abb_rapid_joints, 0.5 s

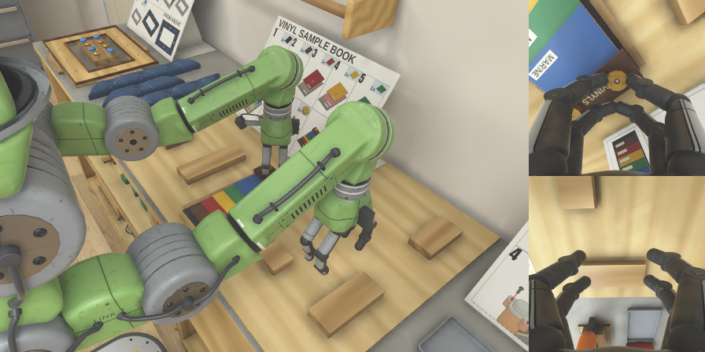R joints 4 -16 86 48 105 164 100, 493 -231 883, 0 0 -100, 100 2 0, 71, tips 18 -43 147, 18 43 147, -18 43 146, -18 -43 146. L joints -16 16 50 44 57 -144 -57, 577 54 836, 0 0 -100, 65 76 0, 17, tips 19 16 146, 18 -17 146, -18 -5 142, -18 5 142. Torso joints 621. Base. Camera 120 -510 1447, 45 60 -66, 81 -59 2
T_ROB_R: MoveAbsJ [4.5,-15.7,86.1,48.2,105.2,164.3,99.9], vmax, fine, tool0;
T_ROB_R: g_MoveTo 70.6;
T_ROB_R: Set_thumb [18.4,-43.4,146.8];
T_ROB_R: Set_index [18.4,43.2,146.8];
T_ROB_R: Set_middle [-18.4,42.7,146.5];
T_ROB_R: Set_ring [-18.4,-42.8,146.4];
T_ROB_L: MoveAbsJ [-16.2,16.3,50.4,44.5,57.3,-144.3,-57.3], vmax, fine, tool0;
T_ROB_L: g_MoveTo 17.3;
T_ROB_L: Set_thumb [18.8,16.4,146.0];
T_ROB_L: Set_index [18.4,-16.9,146.2];
T_ROB_L: Set_middle [-18.4,-5.1,141.5];
T_ROB_L: Set_ring [-18.4,4.8,141.5];
Set_torso [621.1];
Set_base [0.0,0.0,0.0];

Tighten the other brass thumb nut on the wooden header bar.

T_ROB_R: MoveAbsJ [4.5,-15.9,86.1,48.2,105.2,164.3,99.9], vmax, fine, tool0;
T_ROB_R: g_MoveTo 70.8;
T_ROB_R: Set_thumb [18.4,-43.5,146.9];
T_ROB_R: Set_index [18.4,43.7,147.1];
T_ROB_R: Set_middle [-18.4,42.8,146.4];
T_ROB_R: Set_ring [-18.4,-42.9,146.3];
T_ROB_L: MoveAbsJ [-16.6,16.1,49.5,46.4,58.8,-146.2,-67.5], vmax, fine, tool0;
T_ROB_L: g_MoveTo 2.4;
T_ROB_L: Set_thumb [18.5,-10.3,132.1];
T_ROB_L: Set_index [18.4,20.1,125.2];
T_ROB_L: Set_middle [-18.4,18.1,127.3];
T_ROB_L: Set_ring [-18.4,-18.5,127.4];
